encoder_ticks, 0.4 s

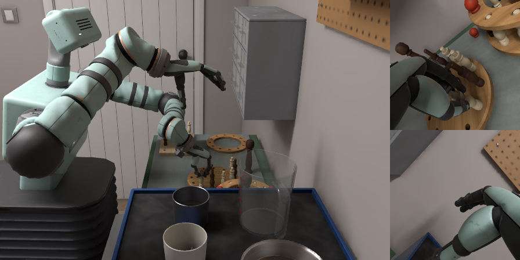R joints 91 92 -34 124 103 -87 77, 496 -237 444, 42 8 -90, 88 17 43, 81, tips 13 -10 103, 18 89 104, 3 90 105. L joints 78 30 -67 108 88 -137 155, 500 27 84, 0 1 -100, -94 -35 0, 9, tips 12 -28 104, 20 -50 105, 5 -50 105. Torso joints 180. Base. Camera 484 -1071 710, -1 92 -39, 100 1 0
3087,3099,1666,3457,3223,1055,2919,81,13,-10,103,18,89,104,3,90,105,2937,2392,1287,3276,3045,494,3807,9,12,-28,104,20,-50,105,5,-50,105,180,0,0,2048

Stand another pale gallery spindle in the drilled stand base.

3087,3099,1666,3457,3223,1056,2919,81,13,-10,103,18,89,104,3,90,105,2936,2391,1287,3274,3041,497,3804,16,12,-25,104,20,-53,105,5,-54,105,180,0,0,2048
